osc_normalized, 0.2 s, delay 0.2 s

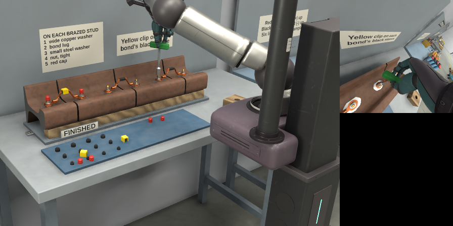R 685 -52 1048, -1 0 -100, 48 -88 -1, 14, tips 15 33 124, 24 61 125, 6 62 125, -10 43 56, -22 42 51. Base. Camera -711 1003 1539, 71 -57 -41, -61 -79 4

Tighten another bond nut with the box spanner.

[-0.003, 0.008, -0.002, 0.007, 0.000, 0.562, 1.00, 0.000, 0.000, 0.000, 0.000, 0.000, 0.000, 0.000, 0.000, 0.000, 0.000, 0.000, 0.000, 0.000, 0.000, 0.000, 0.000, 0.000, 0.000]
